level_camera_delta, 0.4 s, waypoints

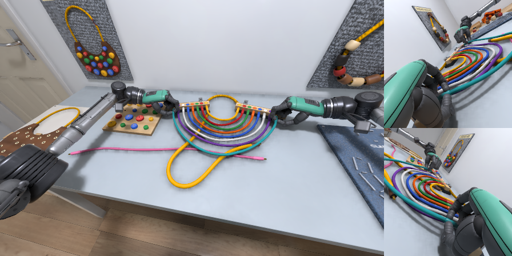R 281 349 380, -54 82 17, -73 -56 40, 0, tips 17 39 105, 19 56 108, 6 45 63, -10 43 56, -22 41 51. L -87 348 450, 57 82 -5, -82 57 -10, 0, tips 16 -38 105, 19 -56 108, 6 -45 63, -10 -43 56, -22 -42 51. Base. Head 10 27. Camera 377, -4 69 72, 100 5 0

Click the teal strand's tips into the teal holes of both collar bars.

R503510504500500500501t504522484i505477482m500500500r500500500l500500500 L500510504501493500501t505476483i505523482m500501500r500500500l501501500 B500500500 E500500
